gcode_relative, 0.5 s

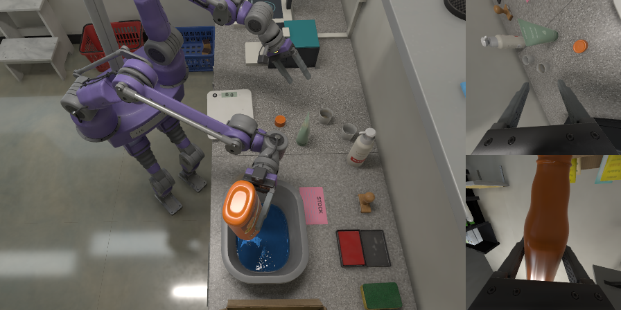R 672 -141 266, 40 -91 14, 90 42 13, 60. L 444 354 183, 58 21 -79, -74 -27 -62, 60. Camera 852 -329 1047, -36 33 -87, 71 70 -3

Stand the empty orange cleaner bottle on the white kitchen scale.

T1 G91 G1 X0.0 Y0.0 Z0.0 A0.0 B0.0 C0.0 S53.9
